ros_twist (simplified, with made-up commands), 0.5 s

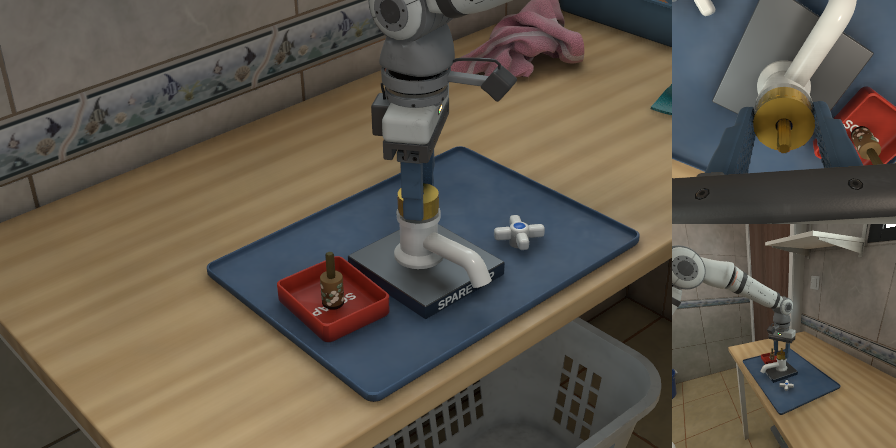R 632 -147 100, 0 0 -100, -18 98 0, 43. Camera 247 750 698, 40 -74 -54, -89 -45 -6

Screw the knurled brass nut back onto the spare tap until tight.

twist: {linear: {x: -0.002, y: 0.000, z: 0.000}, angular: {x: 0.01, y: -0.01, z: -1.93}}
gripper: {position: 0.033}
